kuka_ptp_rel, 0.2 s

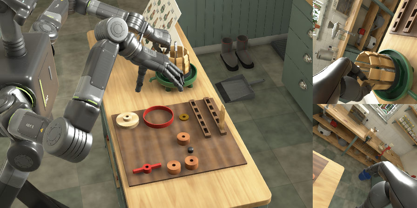R joints 111 44 -64 101 -102 104 -134, 457 -204 514, 7 -6 -100, 99 9 7, 96, tips 15 -12 123, 21 106 124, 4 106 125, -13 107 122, -28 104 102. L joints 59 88 -72 105 46 -48 26, 442 535 161, 5 40 -92, -100 6 -3, 0, tips 16 -38 124, 16 -56 125, 7 -45 63, -11 -43 56, -22 -42 51. Torso joints 383. Base. Camera 524 -1361 1357, -5 79 -62, 100 4 -4

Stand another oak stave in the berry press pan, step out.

L: PTP_REL {A1 -0.48, A2 -0.23, A3 -0.31, A4 -0.20, A5 -0.78, A6 0.52, A7 0.72}
